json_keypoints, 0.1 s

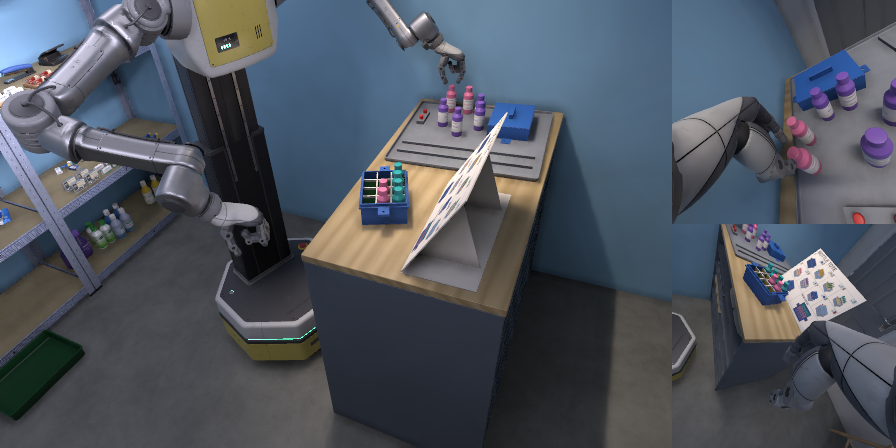R 551 -325 981, 0 0 -100, 34 94 0, 31, tips 13 18 134, 16 83 135, 7 47 80, -11 44 71. L 295 750 951, 0 0 -100, -72 -69 0, 16, tips 15 -28 134, 17 -74 135, 7 -47 80, -11 -44 71. Base. Camera 1369 -678 1700, -63 47 -62, 66 75 -11
{"right": {"points": [550.6, -324.8, 1101.4, 542.0, -349.3, 981.5, 559.4, -301.3, 981.3], "thumb": [13.2, 18.0, 134.1], "index": [16.4, 83.4, 135.0], "middle": [6.9, 47.1, 79.9], "ring": [-10.8, 43.5, 71.0]}, "left": {"points": [295.3, 749.8, 1070.8, 282.2, 737.6, 950.8, 308.5, 762.8, 950.9], "thumb": [14.9, -27.8, 133.8], "index": [16.6, -73.9, 135.3], "middle": [6.8, -47.0, 80.0], "ring": [-10.7, -43.6, 71.0]}, "base": [0.0, 0.0, 0.000]}

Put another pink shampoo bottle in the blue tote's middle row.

{"right": {"thumb": [13.0, 17.9, 134.1], "index": [16.5, 83.4, 135.0], "middle": [6.9, 47.2, 79.6], "ring": [-10.8, 43.9, 70.8]}, "left": {"points": [295.7, 749.6, 1067.2, 282.5, 737.4, 947.2, 309.0, 762.7, 947.3], "thumb": [15.2, -27.6, 133.8], "index": [16.5, -73.6, 135.2], "middle": [6.7, -47.2, 80.2], "ring": [-10.7, -44.0, 70.3]}}
